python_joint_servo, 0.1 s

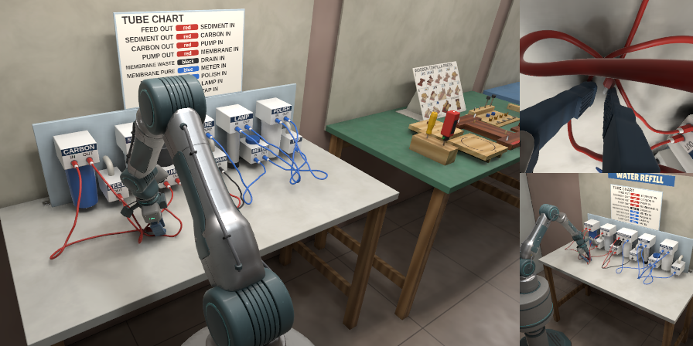R joints -13 39 105 -35 27 139, 628 70 17, 28 -20 -94, 95 -7 30, 16. Torso joints 96. Base. Camera -420 190 796, 80 -35 -49, -37 -93 6
arm.servo_j([-0.224, 0.686, 1.826, -0.612, 0.465, 2.422])
arm.gripper.move(0.016)
torso.move(0.096)
base.move(0.000, 0.000, 0.000)

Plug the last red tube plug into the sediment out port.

arm.servo_j([-0.227, 0.694, 1.828, -0.632, 0.457, 2.444])
arm.gripper.move(0.017)
